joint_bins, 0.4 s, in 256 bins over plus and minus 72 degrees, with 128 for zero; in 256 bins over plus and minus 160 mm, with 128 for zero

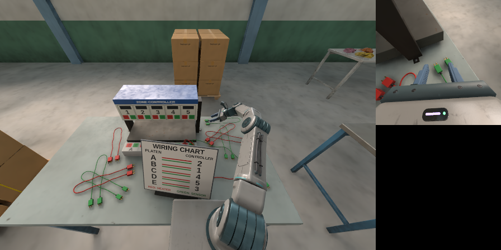R joints 26 77 26 45 28 64 -105, 782 -37 76, 24 73 -64, 95 -31 0, 49. Torso joints 601. Base. Camera 5 151 766, 71 1 -70, 1 -100 0

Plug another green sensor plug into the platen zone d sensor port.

127 129 128 128 128 127 127 94 128 128 128 128
